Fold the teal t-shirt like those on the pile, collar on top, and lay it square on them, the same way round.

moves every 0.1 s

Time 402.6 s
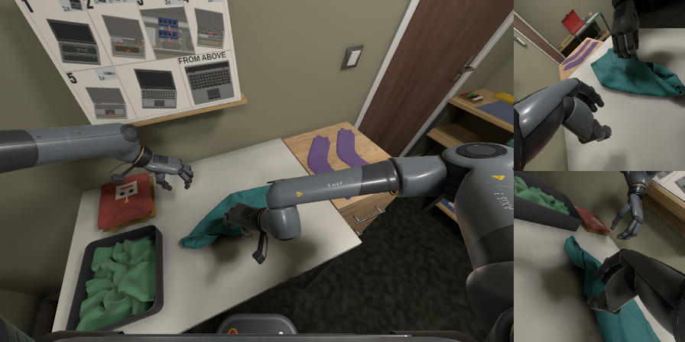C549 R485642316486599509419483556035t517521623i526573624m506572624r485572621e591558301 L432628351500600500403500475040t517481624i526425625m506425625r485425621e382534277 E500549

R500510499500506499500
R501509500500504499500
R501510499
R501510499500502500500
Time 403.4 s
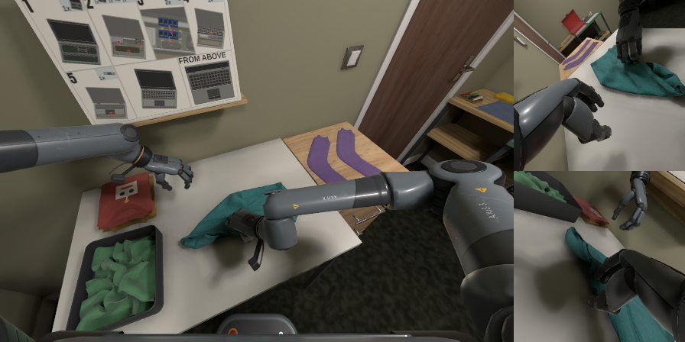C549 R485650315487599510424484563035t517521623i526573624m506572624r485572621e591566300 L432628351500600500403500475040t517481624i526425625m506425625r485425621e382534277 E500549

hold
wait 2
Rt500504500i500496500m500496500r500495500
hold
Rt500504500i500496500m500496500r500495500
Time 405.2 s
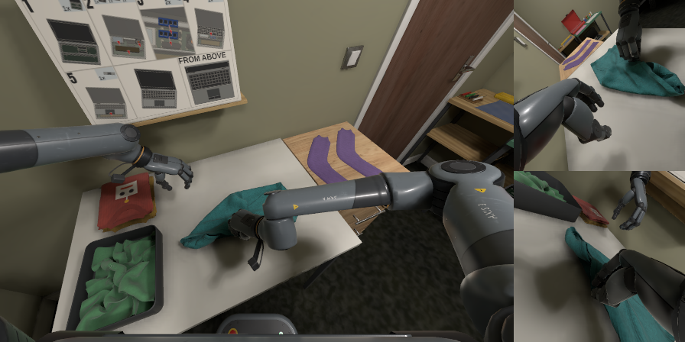C549 R485650315487599510424484563003t517536623i524555625m506556624r487552621e591566300 L432628351500600500403500475040t517481624i526425625m506425625r485425621e382534277 E500549

Rt500505500i499495499m500495500
Rt500505500i500495499m500495500
Rt500505500m500495500
Rt500507499
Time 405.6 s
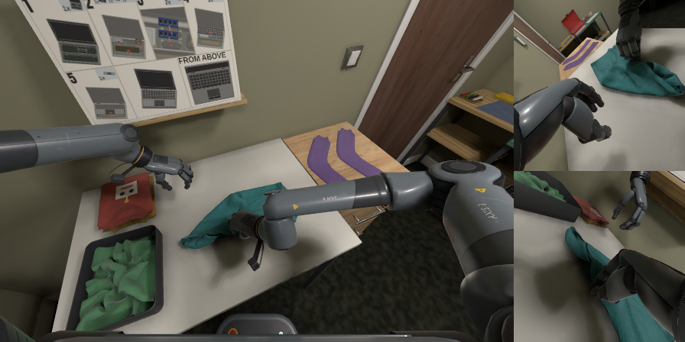C549 R485650315487599510424484563000t517538625i524551625m506551626r487547621e591566300 L432628351500600500403500475040t517481624i526425625m506425625r485425621e382534277 E500549

Ri500499500m500498499
Rt502518494i499491497m500494497
Rt504530486i499483492m500489494
Rt506538479i498477489m500486492
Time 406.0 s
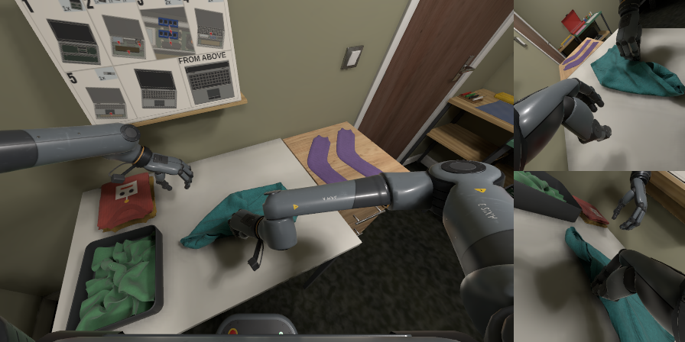C549 R485650315487599510424484563000t516543624i524550625m506550626r487547621e590566300 L432628351500600500403500475040t517481624i526425625m506425625r485425621e382534277 E500549

Rt506536480
R501500499t506534481
hold
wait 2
R501499500
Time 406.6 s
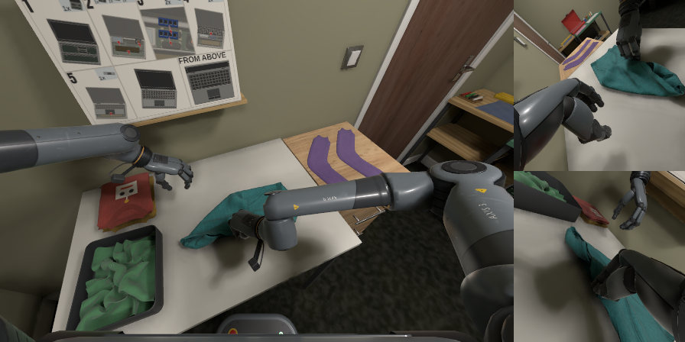C549 R486650315487599510424484563000t516545623i524551625m506548625r487547621e591566299 L432628351500600500403500475040t517481624i526425625m506425625r485425621e382534277 E500549

R501499499
hold
hold
hold
R501499499
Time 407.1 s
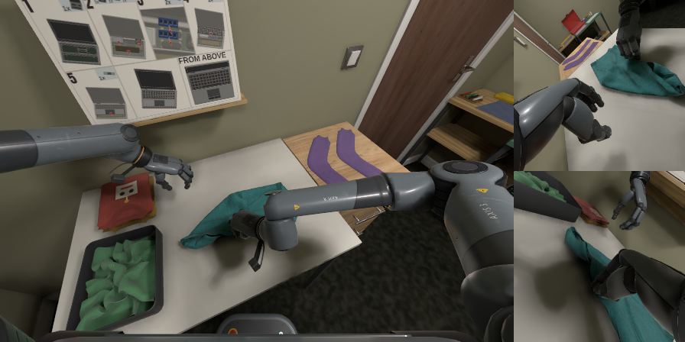C549 R486650315487599510424484563000t516545623i524551625m506548625r487547621e591566299 L432628351500600500403500475040t517481624i526425625m506425625r485425621e382534277 E500549

hold
hold
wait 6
R500498500
R499495501
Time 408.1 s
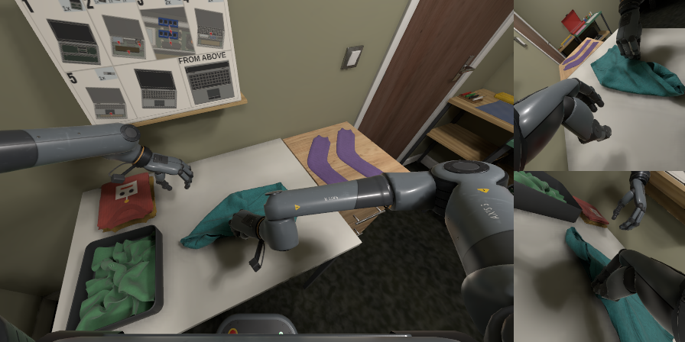C549 R486649315487599510424484563000t516545623i524551625m506548625r487547621e591566299 L432628351500600500403500475040t517481624i526425625m506425625r485425621e382534277 E500549

R498493501
R497493501
R497492502
R497491502
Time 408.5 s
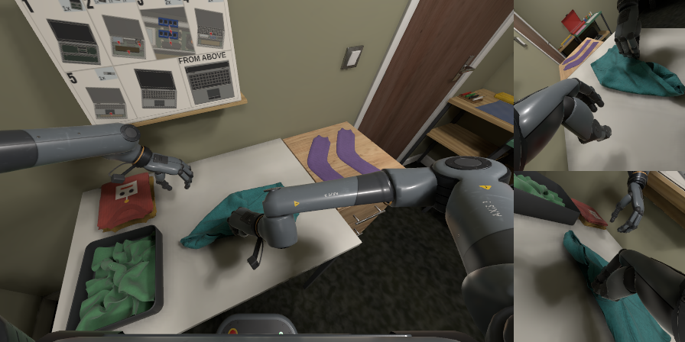C549 R485646315487599510424484563000t516545623i524551625m506548625r487547621e591564300 L432628351500600500403500475040t517481624i526425625m506425625r485425621e382534277 E500549

R497490502
R497490502
R497490502
R497490502
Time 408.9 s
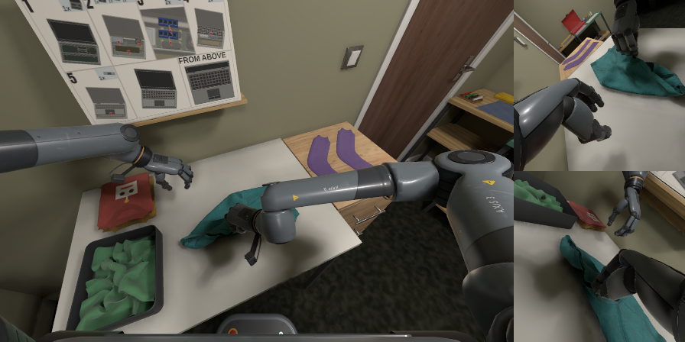C549 R484642316487599510424484563000t516545623i524551625m506548625r487547621e590561301 L432628351500600500403500475040t517481624i526425625m506425625r485425621e382534277 E500549

R497491502
R497492502
R497494501
R498495501
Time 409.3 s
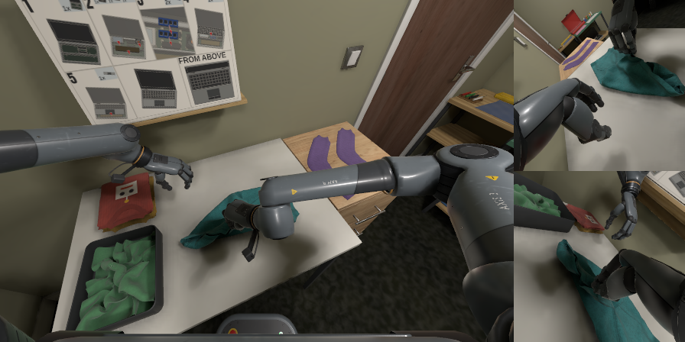C549 R482638317487599510424484563000t516545623i524551625m506548625r487547621e589559302 L432628351500600500403500475040t517481624i526425625m506425625r485425621e382534277 E500549

R499497500
hold
hold
hold
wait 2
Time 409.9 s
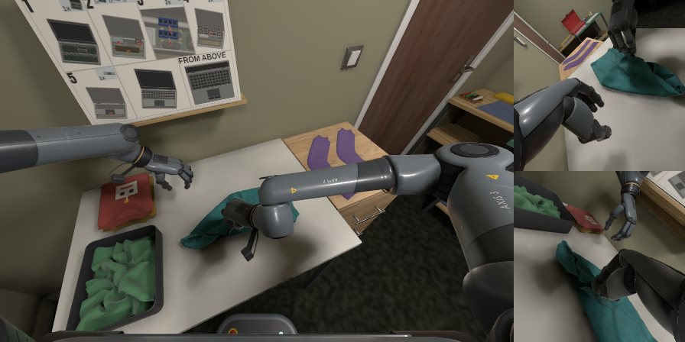C549 R482638317487599510424484563000t516545623i524551625m506548625r487547621e589558302 L432628351500600500403500475040t517481624i526425625m506425625r485425621e382534277 E500549

R498495502 L496499498t500498500m500501500r500502500
R496491503501499501500 L492498496500499500500t500494499i500503500m500502499
R495489504 L490497494t500498500i500502500m500502500
R495488505501500501500 L489496494500499500500m500501500
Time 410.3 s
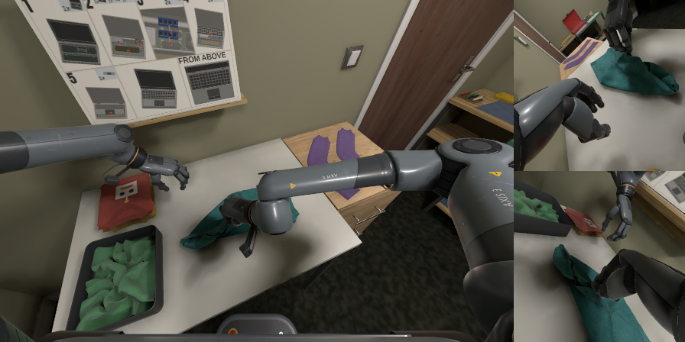C549 R480634319486598511423483562000t516545623i524551625m506548625r487547621e589557303 L429627349500600500403500474035t517478624i526427625m506427625r485427621e381534275 E500549

R494488505501500501500 L488496494501499500500
R493489505501499502500 L488496494501499499500
R493489506 L488496493500498499500
R492488507501499501500 L487496493
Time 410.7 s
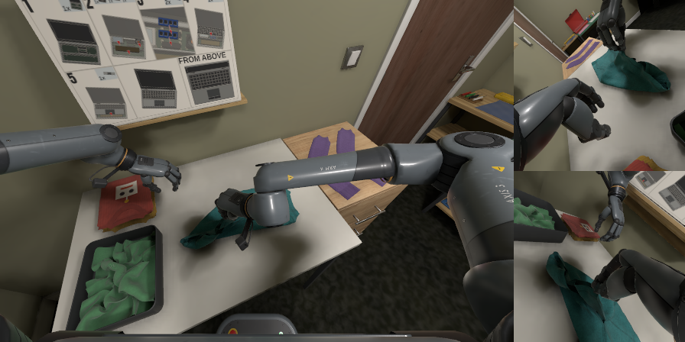C549 R477629321484598512423480561000t516545623i524551625m506548625r487547621e587554304 L423625346501600500404501472036t517479624i526427625m506427625r485427621e379533270 E500549

R492489507501499501500 L486496492500499500500
R491490507501499502500 L486496493500498500500
R490490507501499502500 L486496493
R490492508501499502500 L487496492500498499500
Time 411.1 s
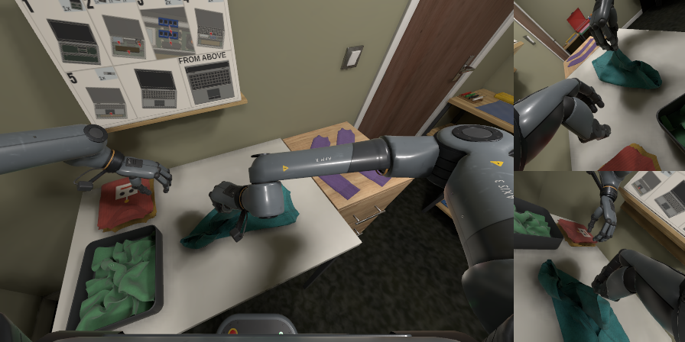C549 R473625325482597513423478559000t516545623i524551625m506548625r487547621e585552305 L417623343501600501405501469036t517479624i526427625m506427625r485427621e377531265 E500549

R489493509501499502500 L487496492
R489494509502499501500 L486496492500498500500
R488494509502499501500 L486496493500498500500
R486495510501499502500 L487496493500498499500
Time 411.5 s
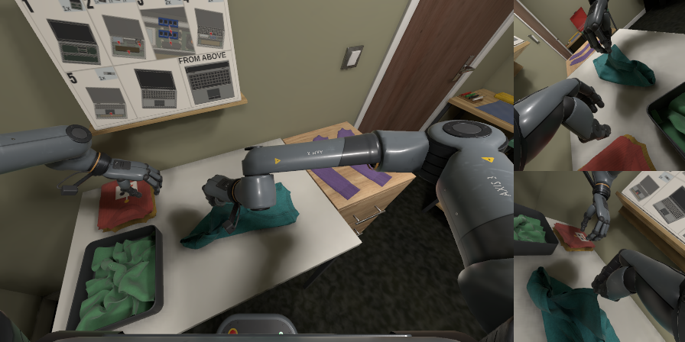C549 R469622328480597515422475558000t516545623i524551625m506548625r487547621e581551307 L412622340502600501406502467036t517479624i526427625m506427625r485427621e376530260 E500549

R485495511501499502500 L488497493500498499500
R485496511501498502500 L488497493
R485496511502498502500 L489497493500498500500
R485497511502499502500 L489497493
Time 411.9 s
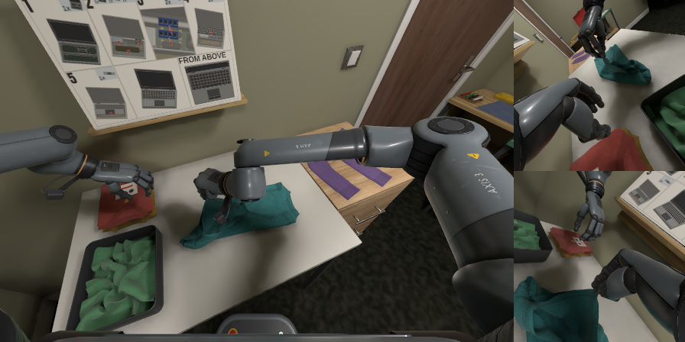C549 R461621334477596516422472555000t516545623i524551625m506548625r487547621e576551309 L406620337503600501407503464036t517479624i526427625m506427625r485427621e375529255 E500549

R485497511501499502500 L491498494500498499500
R485499511501498502500 L491498494500498499500
R485501511502498502500 L491499494500497500500
R486503510502499502500 L491498494500497500500
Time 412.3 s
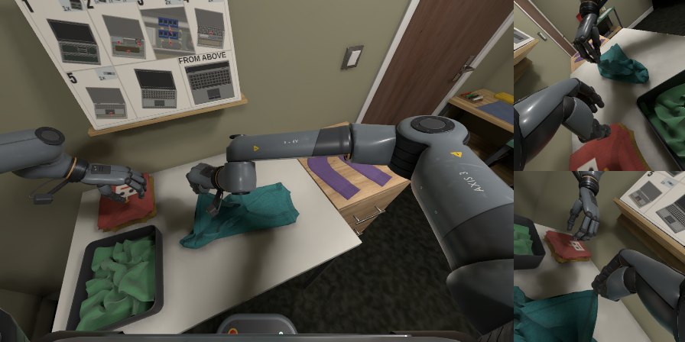C549 R455620338474595517421469553000t516545623i524551625m506548625r487547621e570551311 L403620335503600502408504461036t517479624i526427625m506427625r485427621e375528252 E500549

R486505509501499503500 L492498495
R486508510501499503500 L492498495500498499500
R486510510502499503500 L492498495500497499500
R486511509502499503500 L492498495
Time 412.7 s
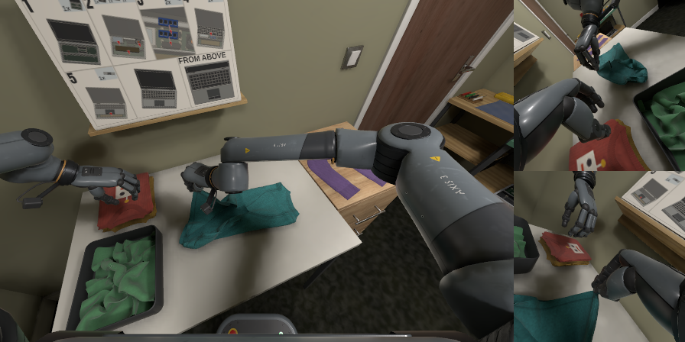C549 R448624343470593519422464551000t516545623i524551625m506548625r487547621e565555311 L398619332504600502410505458036t517479624i526427625m506427625r485427621e375527249 E500549

R487511509502499502500 L493499495500498500500
R488512508502498502500 L494499495500497500500
R489512507 L494499495
R490511506501499502500 L494498496500498500500
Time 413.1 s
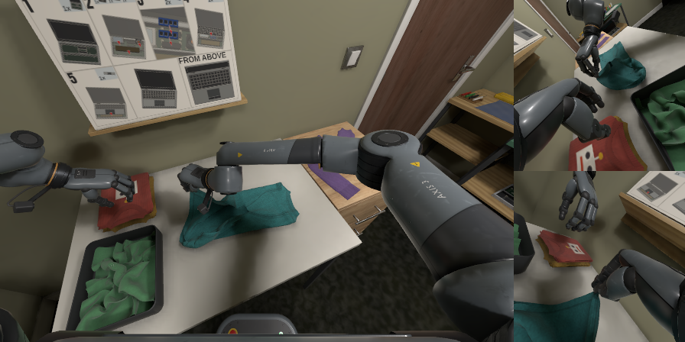C549 R443629347467592520421461548000t516545623i524551625m506548625r487547621e559559311 L395618330504600502411505455036t517479624i526427625m506427625r485427621e375526247 E500549

R490511506 L495498496500498499500
R491511506500499501500 L496499496500498499500
R492512505 L496500497501498500500
R492512505500499500500 L496500497501498500500
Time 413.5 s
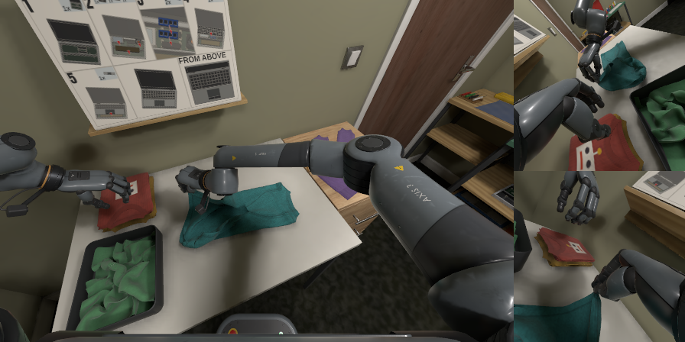C549 R439635349466592519421460547000t516545623i524551625m506548625r487547621e553561311 L394618329505600503412506452036t517479624i526427625m506427625r485427621e375526244 E500549

R493512505 L496499497500498500500
R493511505 L497499498
R494513503500499500500 L498499498500498500500
R494513503 L499499498
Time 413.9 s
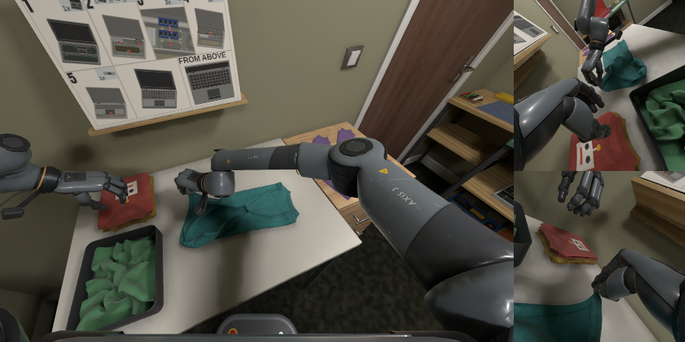C549 R436640351466592519421461546000t516545623i524551625m506548625r487547621e547562310 L392618328505600503414506450036t517479624i526427625m506427625r485427621e375525243 E500549

R495511504 L499499498500499499500
R495511503t506532482 L499500498500499499500
R496511502501499500500
R497509501 L500500499500499500500
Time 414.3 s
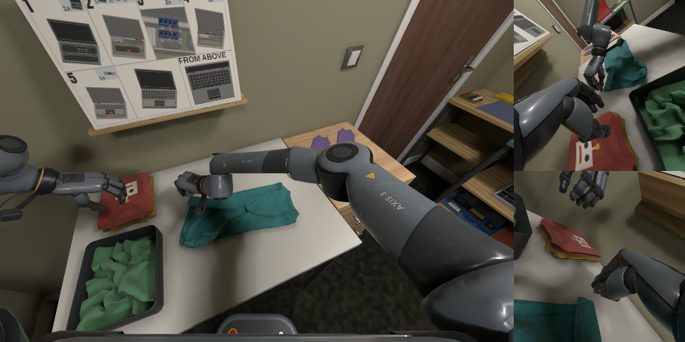C549 R434645352465592519420460545000t516545623i524551625m506547625r487547621e542564309 L392618327506600503415507448036t517479624i526427625m506427625r485427621e375525242 E500549

R498505501t501497501i500500499m500504500r500504500
hold
Ri500499499m500503500
Rt502512495i499490496m500497498
Rt502516494i499489496
Rt501511496i499492497m500497498
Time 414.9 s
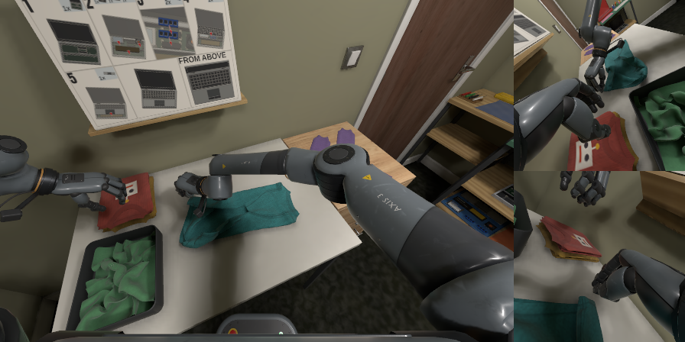C549 R433646352465592519420460545000t516543623i524553625m506551624r487551621e540565309 L392618327506600503415507448036t517479624i526427625m506427625r485427621e375525242 E500549

Rt501504498i500495498m500499499
Rt500499500i500498499m500501500
Rt500500499
Rt500502499i500497499m500499500
R501497498t500499500i500499500m500502501r500503500
R504494496499499499500t500489501i501509501m500510501r499511501 L502500501
R506491494499498498500t500479501i502516501m500523503r499515500 L504500502500501500500
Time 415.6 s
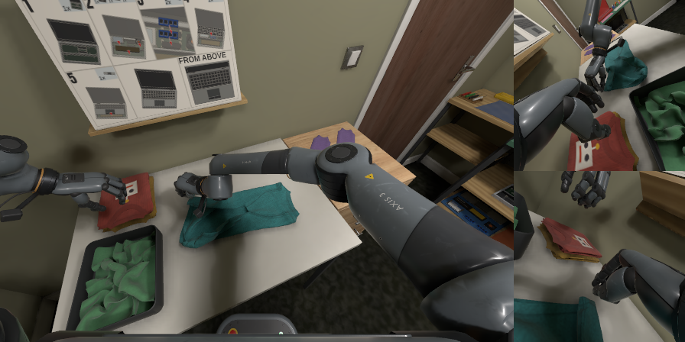C549 R434645351466592519420461545000t516540623i524555625m506554625r487555621e541563309 L392618327506600503415507448036t517479624i526427625m506427625r485427621e375525242 E500549

R507488494499497498500t500479500i502518500m500515499r498518500 L505500503
R508487492499497498500i501513499m500512499r499512499 L506500504500501501500
R509487492499497498500r499507500 L507500504500501501500
R509488490498497498500 L509501504500501500500
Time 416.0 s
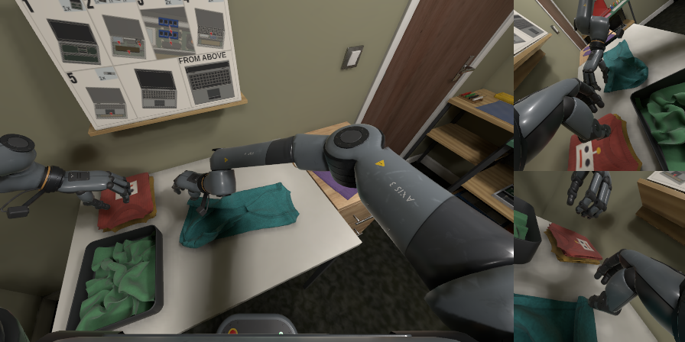C549 R437640348468593516417464542036t516520623i526573625m506572625r485572621e544555311 L395618329505600503414506449036t517479624i526427625m506427625r485427621e375525243 E500549

R510488490498497497500r500501500 L509501505500502500500
R510489489499496497500t501501501i500499500 L510501506
R510491489499496497500i500499500 L511501507500501501500
R511493488499496497500 L512502507500502501500
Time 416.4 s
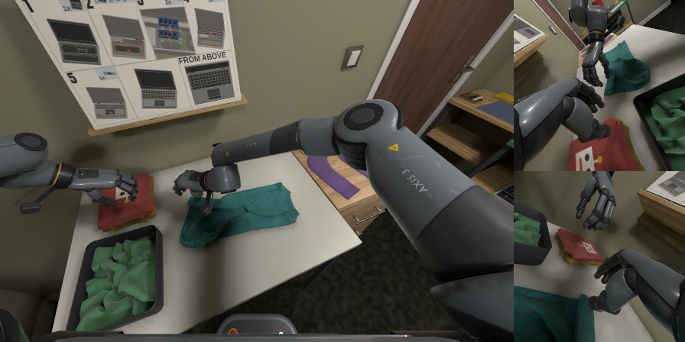C549 R442635343471595513413468538037t517520624i526573625m506574625r485573621e545545312 L399619331505600503413505451036t517479624i526427625m506427625r485427621e375526246 E500549

R512495487499496497500 L513502508500503501500
R512496487499496497500 L515503508499503501500
R511495487499496497500 L516504509499504501500
R511495486499495497500 L516505509500504501500
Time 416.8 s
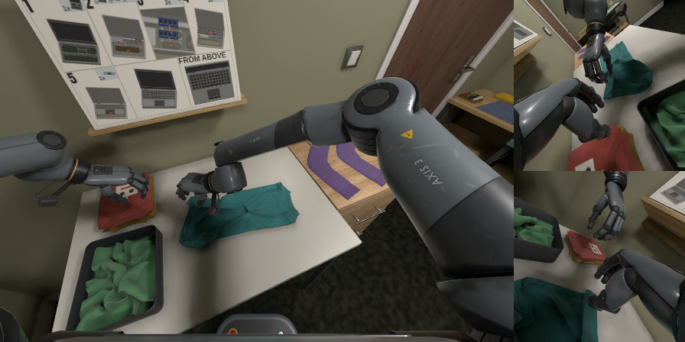C549 R447633338474596510410472533036t517521624i526573625m506574625r485573621e547537312 L405620335503600501410503456036t517479624i526427625m506427625r485427621e375528251 E500549

R511496486499495497500 L517506510500504501500e502502515
R512497486499496497500 L519507510500504500500e503502518
R512497485499496497500 L520507511500503501500e503504518
R512497486499495497500 L520508511500503501500e504503519
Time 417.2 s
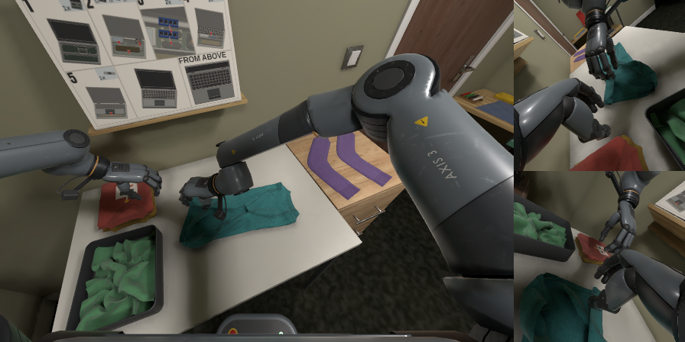C549 R452631331478597507407477527036t517521624i526573625m506574625r485573621e547529311 L413623339502600501408502461036t517479624i526427625m506427625r485427621e376529259 E500549

R511497487499495497500 L520509511500504501500e504505519
R510498487499496497500 L520508512500504501500e505506520
R510498487499497497500 L520509511500503500500
R510499487499497498500 L520508512500503500500
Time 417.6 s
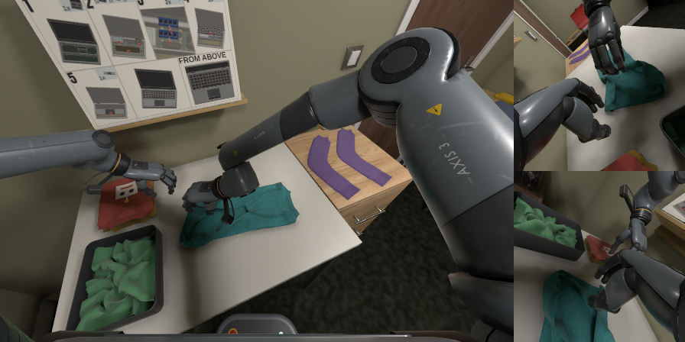C549 R457630326481598505404481522036t517521624i526573625m506574625r485573621e547523310 L422627344501600500406501466036t517479624i526427625m506427625r485427621e378532267 E500549

R510499488499496498500 L519509511500503501500
R509499489499496498500 L519509510500502501500
R507499489500497498500 L518508510500502501500
R507500490500498498500 L515507509500502500500
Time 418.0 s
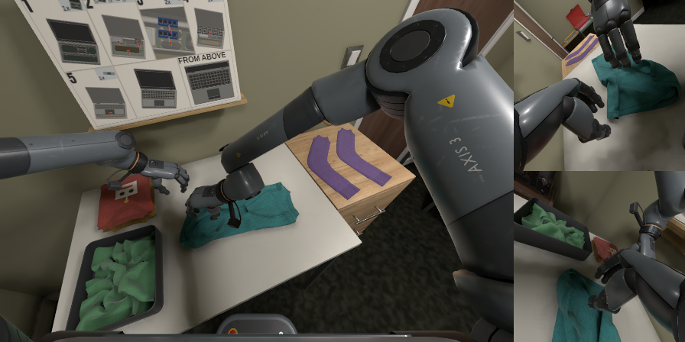C549 R461630321484599503403484517036t517521624i526573625m506574625r485573621e547519309 L430631349500600500405500469036t517479624i526427625m506427625r485427621e381535275 E500549

R506500491499498498500 L514506508500502500500
R504500494499498499500 L510504505
L505502502
hold
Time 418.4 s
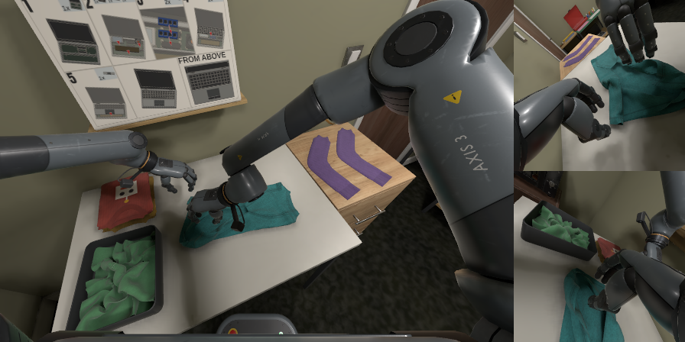C549 R462630318485599502402485515036t517521624i526573625m506574625r485573621e547517308 L434633351500600500404500471036t517479624i526427625m506427625r485427621e383536279 E500549

R500500500
Lt500499500m500501500r500501500
R499501500500502499500 L500500499500501500500i500501500
R497501499500505498500 L501501499500502500500
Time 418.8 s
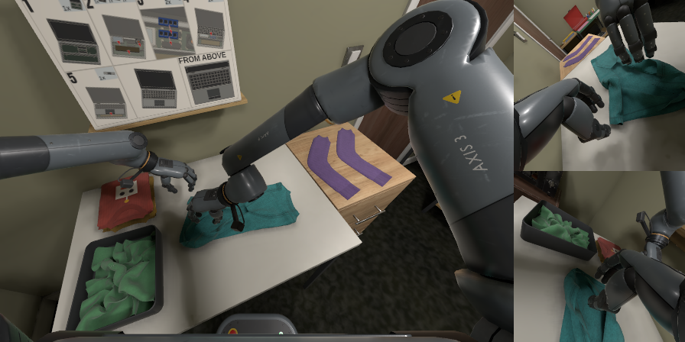C549 R462630318486599502402486516036t517521624i526573625m506574625r485573621e546517308 L434633351500600500404500472035t517479624i526427625m506428625r485427621e383536279 E500549

R496502498499508498500 L502503499500503500500
R496503498498509498500 L503504499500503500500
R496504499498510498500 L503504499500503500500
R495505498499510497500 L503505499500504500500
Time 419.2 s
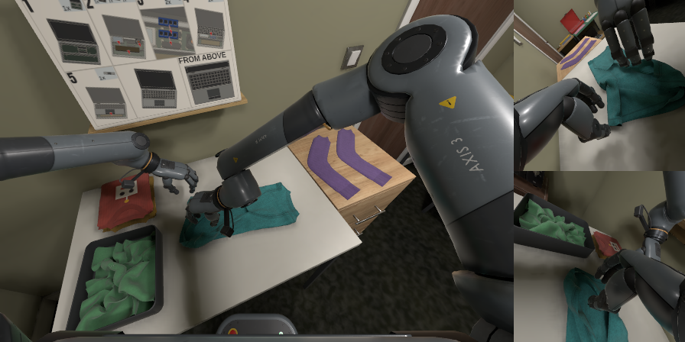C549 R460632317489599501405489529036t517521624i526573625m506574625r485573621e548522310 L435634351500600500403500476034t517478624i526428625m506428625r485428621e384538280 E500549

R495505498499511497500 L503505499500505500500
R494506497499512497500 L503505499500505500500
R494506498498512497500 L503506499500504500500
R495507498498512497500 L503508498500505500500
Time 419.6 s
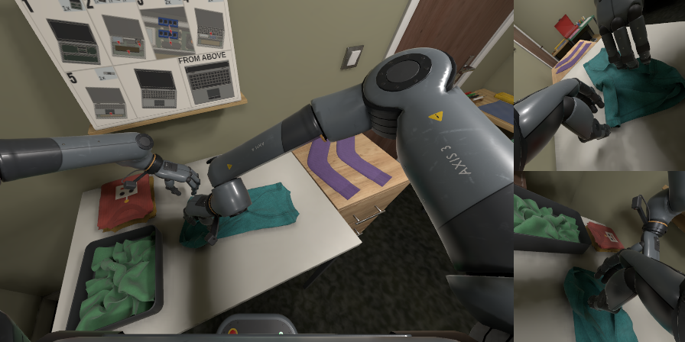C549 R458634316495600500411495545036t517521624i526573625m506574625r485573621e549529311 L436637350500600500402500483034t517478624i526428625m506428625r485428621e385540282 E500549

R495508499499513497500 L502508498500505500500e504503506
R495509498499513497500 L502507499500505500500
R496509499498513497500 L502507500500505500500
R497509499498513497500 L503508499500505500500
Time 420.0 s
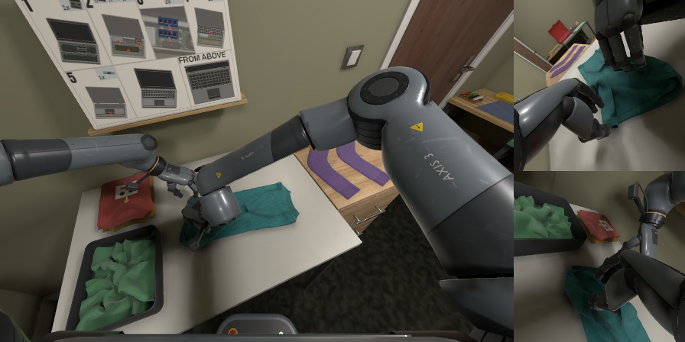C549 R456637316499600499420499560036t517521624i526573625m506574625r485573621e546535312 L437639350500600500401500490034t517478624i526428625m506428625r485428621e386542284 E500549

R497509499498512497500 L502508499500504500500
R497509499499511497500 L501509499500504500500
R498509499499509498500 L501509500500503500500
R498510500499506499500 L501508500500502500500
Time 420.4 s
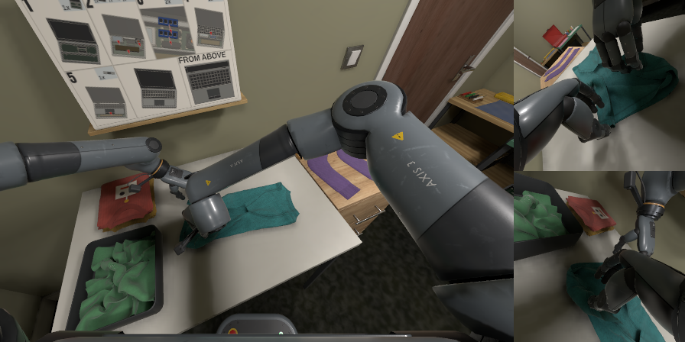C549 R455641316503600496432505573036t517521624i526573625m506574625r485573621e542539312 L438643350500600499400500496034t517478624i526428625m506428625r485428621e388545286 E500549

R499511500499504499500 L501508500500502500500
R499511500499504499500 L501508500500502500500
R499511499499504499500 L501508500
R499511499500503499500 L501507499501501500500
